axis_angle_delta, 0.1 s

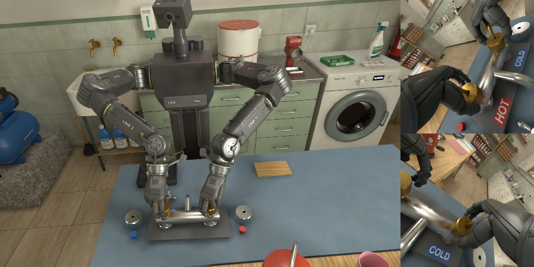R 617 -73 96, -1 -1 -100, 99 -13 -1, 49, tips 13 8 105, 20 70 105, 5 70 106, -8 35 51, -18 33 46. L 620 75 95, -1 1 -100, -86 51 1, 49, tips 14 -8 104, 21 -70 105, 5 -69 105, -9 -34 51, -18 -34 44. Base. Camera 1135 67 735, -82 -1 -57, 3 100 -6

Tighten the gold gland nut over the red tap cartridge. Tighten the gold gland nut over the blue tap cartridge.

right position: 0.0 0.1 -0.1; rotation: 0.02 0.00 1.00 32.9; gripper: 4.8; thumb: 0.0 0.1 0.0; index: 0.0 0.0 0.0; middle: 0.0 -0.1 0.0; ring: 0.0 -0.2 0.3; little: 0.1 -0.1 0.3
left position: 0.2 0.0 0.1; rotation: -0.01 -0.02 1.00 33.2; gripper: 4.8; thumb: 0.0 0.0 0.0; index: 0.0 0.0 0.0; middle: 0.0 0.0 0.0; ring: 0.0 0.0 0.2; little: 0.1 0.0 0.3
base: 0.0 0.0 0.0
